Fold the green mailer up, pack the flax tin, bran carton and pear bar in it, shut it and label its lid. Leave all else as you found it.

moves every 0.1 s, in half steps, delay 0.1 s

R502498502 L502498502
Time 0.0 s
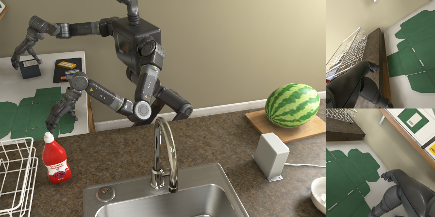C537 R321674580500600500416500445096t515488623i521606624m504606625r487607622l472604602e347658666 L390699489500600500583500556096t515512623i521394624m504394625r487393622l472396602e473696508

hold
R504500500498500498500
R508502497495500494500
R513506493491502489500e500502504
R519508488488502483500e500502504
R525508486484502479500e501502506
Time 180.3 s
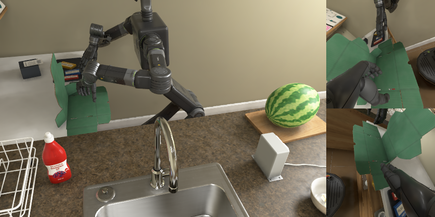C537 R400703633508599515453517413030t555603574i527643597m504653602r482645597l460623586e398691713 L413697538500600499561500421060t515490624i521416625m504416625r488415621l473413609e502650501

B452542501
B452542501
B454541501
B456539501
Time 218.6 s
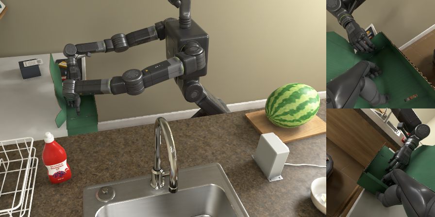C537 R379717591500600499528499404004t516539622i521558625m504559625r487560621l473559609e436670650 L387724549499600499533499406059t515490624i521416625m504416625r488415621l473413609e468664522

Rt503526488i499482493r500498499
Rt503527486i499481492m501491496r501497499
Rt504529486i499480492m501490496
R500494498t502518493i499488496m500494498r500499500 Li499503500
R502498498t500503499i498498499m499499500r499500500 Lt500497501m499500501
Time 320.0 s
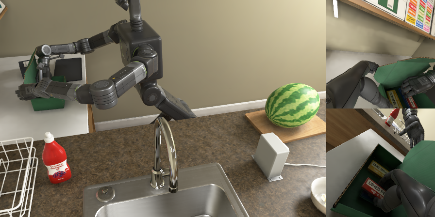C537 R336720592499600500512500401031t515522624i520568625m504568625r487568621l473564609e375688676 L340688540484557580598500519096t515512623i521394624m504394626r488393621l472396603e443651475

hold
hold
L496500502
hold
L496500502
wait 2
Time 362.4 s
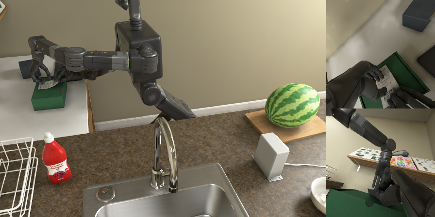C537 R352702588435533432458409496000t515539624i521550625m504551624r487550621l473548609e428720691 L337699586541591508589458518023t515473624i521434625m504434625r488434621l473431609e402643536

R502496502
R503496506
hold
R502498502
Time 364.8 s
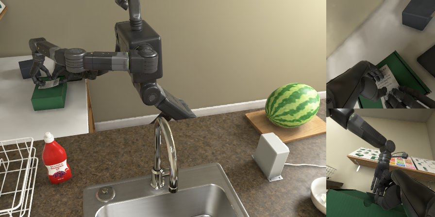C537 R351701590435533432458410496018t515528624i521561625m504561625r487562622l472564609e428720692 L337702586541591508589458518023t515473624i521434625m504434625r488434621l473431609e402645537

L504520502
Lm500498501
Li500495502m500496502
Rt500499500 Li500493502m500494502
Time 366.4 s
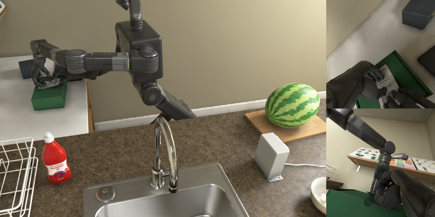C537 R352702590435533432458409496018t515529625i521561625m504561625r487562622l472564609e428720692 L338704586540591508589459518021t515472624i521437625m504435625r488434621l473431609e402646536

L512488503i500488501
Rt500500499 L508506499i500495501m500499500
L504522498i499507499m500507498
L506530497i500509499m500508497
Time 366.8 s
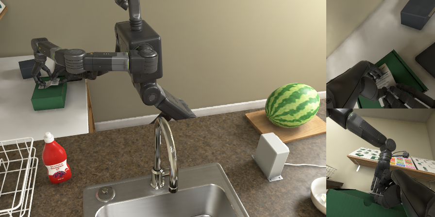C537 R352702590435533432458410496017t516529625i521561625m504561625r487562622l472564609e428720692 L339702587541591508589459518033t515472624i521424627m504425628r488434621l473431609e402645535

L508528499i500508499m500506498
Li500502500m500502500
Lm500498501r500501500l500502500
Lt501496499i500499500m500498501r500505500l500506500
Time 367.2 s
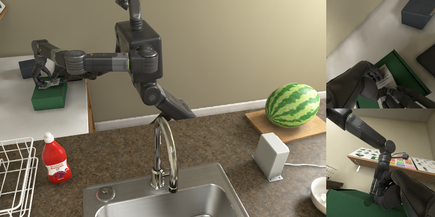C537 R352702589435533432458410496017t516529624i521561625m504561625r487562622l472564609e428720692 L338704587540591508590460518021t515473624i521437625m504436624r488434621l473431609e402647535

Lt501494499i500501500m500499501l500505500
Rt498500500
Lm500498501
hold
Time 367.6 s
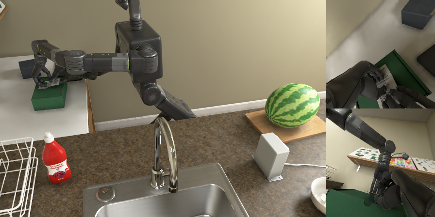C537 R352702590435533432457410496017t516529624i521561625m504561625r487562622l472564609e428720692 L338704587540591508590460518016t515468623i521438624m504437624r488439621l473436609e402647535

Lt500501500i500499501
Lt500502500i500498501m500497501
Rt498500500 Lt500503501
L504502498500502496500t500504501i500497501
Rt499500501 L489482495i500495501m500496502r500495500l500495500
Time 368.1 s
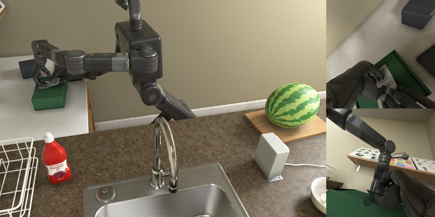C537 R352702590435533432458410496017t515529624i521561625m504561625r487562622l472564609e428720692 L338705587540591508590459518016t515469623i521438624m504437624r488439621l473437609e402647535

L482476496m499496502
L488490497i500497501
Rt501502500 L498514498m500501500
Rt501503499 L502526498i500501500m500501500
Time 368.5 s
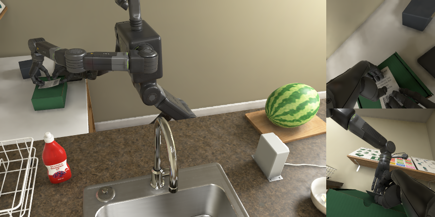C537 R352702590435533432458410496017t514529625i521561625m504561625r487562622l472564609e428720692 L336702586541591508589458518023t515472624i521433625m504433625r488434621l473432609e401646538

L504522498
L506518499
Li500496501m500497501
Li500494502m500495502
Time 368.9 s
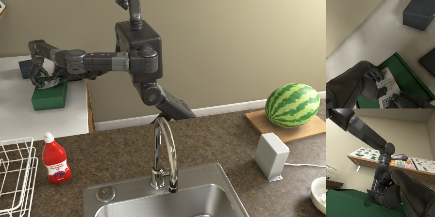C537 R352702589435533432458409496014t515532624i521561625m504561625r487562622l472564609e428720692 L335704586540591508590459518019t515472624i521439624m504438624r488434621l473432609e401647538

Li500493502
Li500492502m500493503
Li500491502m500493503
Li501490503m500492504
Li501490503m500492504
Li501489503m500491504
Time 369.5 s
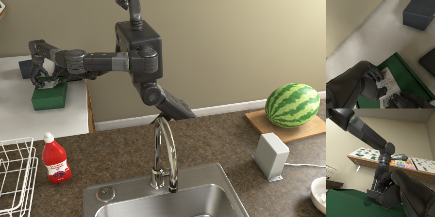C537 R352702590435533432458409496014t515532624i521561625m504561625r487562622l472564609e428720692 L335704586540591508590459518019t515472624i521438624m504437624r488434621l473432609e401647538

hold
R500500502 Li500488502m500491503
R510496517 Lm500490503
R518494538 Li500487502
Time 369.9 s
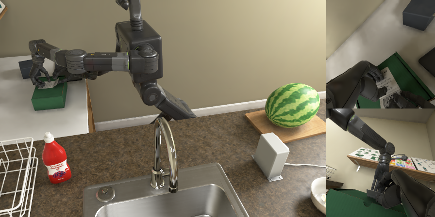C537 R352702590435533432458409496014t515532624i521561625m504561625r487562622l472564609e428720692 L336704586540591508590459518020t515472624i521437625m504436625r488434621l473432609e401647538

R510490567
R494488589 Li500486502m500490503
R475482597506504499500 Lm500490503
R460476586514508497500 L506514499500500500500i501486502
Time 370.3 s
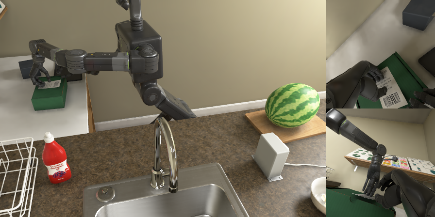C537 R354700605435533432458409496014t515532624i521561625m504561625r487562622l472564609e432712704 L336704586540591508590459518022t515472624i521436625m504435625r488434621l473432609e401647538

R442468562523512492500e440408566 L518496502497500512500i501486503m500490504
R431464539529514489500e403390555 L535478505494500525500e510482439
R426464527535516489500 L543480504493500533500e515488430
R428462527537518488500 L543488504493500537500i500499500m500503499e515494442
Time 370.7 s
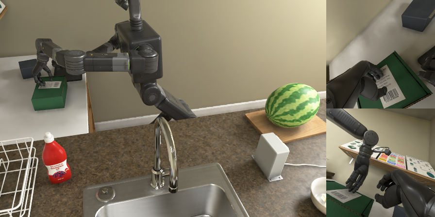C537 R342694617432547443452413486014t515532624i521561625m504561625r487562622l472564609e423695717 L339702587529595505594470519033t515472624i522423627m504426628r488434621l473432609e402645532

R430462529537520488500 L543496506494500539500i499509498m500507497
R436462528533518489500 L541500506493500537500i499511498m500508497
R460476520521512492500 L526514504496500524500
L512524501
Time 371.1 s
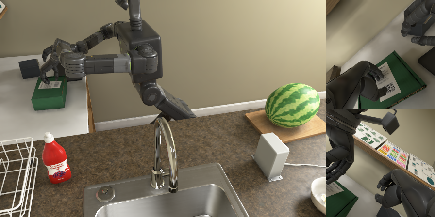C537 R328688623431563464444422473014t515532624i521561625m504561625r487562622l472564609e407677720 L346702588504600501598496519025t515472624i521432626m504433626r488434621l473432609e405644522

L504530500i500502500
R502498498500500500500 L502530498
L502520498
Li501499500
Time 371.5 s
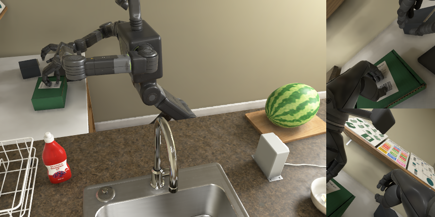C537 R327687624431564466442423472014t515532624i521561625m504561625r487562622l472564609e406675720 L346705588501600501598499519022t515472624i521436625m504435625r488434621l473432609e405646521

L506520499
Li501498501
Li501497501m500498501
L508518499498500496500
L508518499496500504500
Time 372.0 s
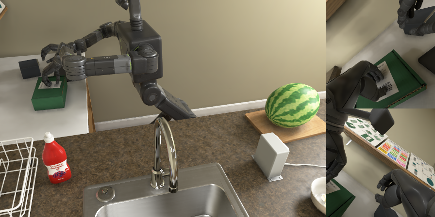C537 R327687624431564466443423472014t515532624i521561625m504561625r487562622l472564609e406675720 L346706588500600501598500520021t515472624i521436624m504435624r488434621l473432609e405647521

L510520501495500513500i500496502
L508518499497502510500e500500500
Lm499499501
hold
